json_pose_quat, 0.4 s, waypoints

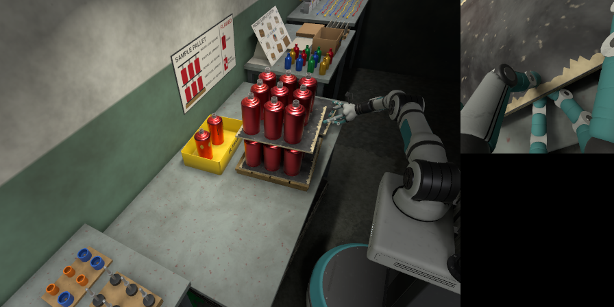R 448 -682 39, 84 -1 -54, -54 1 -84, 9, tips 0 -7 143, 105 -34 136, 6 14 145, -7 15 145, -104 -34 137. Base. Camera 291 724 1040, 38 -62 -69, -89 -46 -8
{"arm": {"position": [0.448, -0.682, 0.039], "rotation": [0.337, -0.617, 0.624, -0.340], "gripper": 0.009, "thumb": [0.000, -0.007, 0.143], "index": [0.105, -0.034, 0.136], "middle": [0.006, 0.014, 0.145], "ring": [-0.007, 0.015, 0.145], "little": [-0.104, -0.034, 0.137]}, "base": [0.000, 0.000, 0.000]}

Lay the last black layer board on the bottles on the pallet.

{"arm": {"position": [0.436, -0.683, 0.046], "rotation": [0.335, -0.618, 0.625, -0.338], "gripper": 0.008, "thumb": [0.000, 0.015, 0.126], "index": [0.095, -0.031, 0.143], "middle": [-0.006, -0.009, 0.127], "ring": [0.003, -0.008, 0.128], "little": [-0.099, -0.033, 0.141]}}
